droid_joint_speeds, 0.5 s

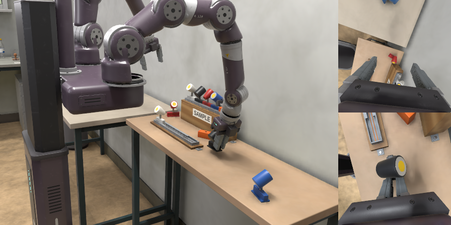R joints 11 53 27 88 55 24 30, 441 -184 47, 3 34 -94, 100 -6 0, 14. L joints 27 4 42 93 0 21 -106, 444 381 276, 30 15 -94, 93 16 32, 94. Torso joints 803. Base. Camera -289 -1058 507, 48 83 -29, 87 -50 3

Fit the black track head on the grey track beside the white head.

[-0.49, -0.30, 0.27, 0.11, 0.53, -0.11, -0.14, 1.00, 0.00, 0.00, 0.00, 0.00, -0.01, 0.00, 0.01, 0.00, 0.000, 0.000, 0.000, 0.000]
